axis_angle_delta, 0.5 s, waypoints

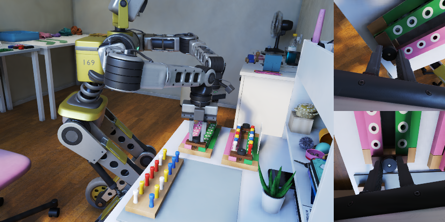R 338 -327 60, 0 0 -100, 99 -16 0, 26. L 416 -118 60, 0 0 -100, -90 -44 0, 26. Base. Camera 199 -1128 448, 4 94 -35, 100 -2 5

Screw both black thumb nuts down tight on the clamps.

right position: 0.0 0.0 0.0; rotation: 0.01 0.00 1.00 0.5; gripper: 3.8
left position: 0.0 0.0 0.0; rotation: 0.00 0.02 1.00 0.5; gripper: 3.8
base: 0.0 0.0 0.0
